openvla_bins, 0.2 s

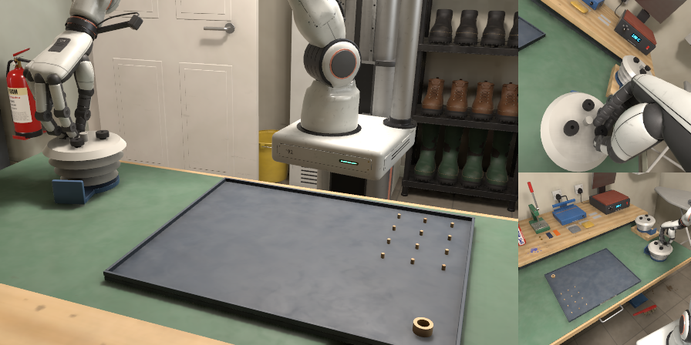R -382 -90 1110, 1 93 36, -46 33 -83, 15, tips 18 43 176, 34 77 178, 9 82 178, -14 59 81, -30 58 74. Base. Camera 1263, 0 -93 -36

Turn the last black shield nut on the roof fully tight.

129 128 128 129 151 136 0 129 133 126 127 126 127 128 126 126 128 129 128 128 128 128 128 128 128
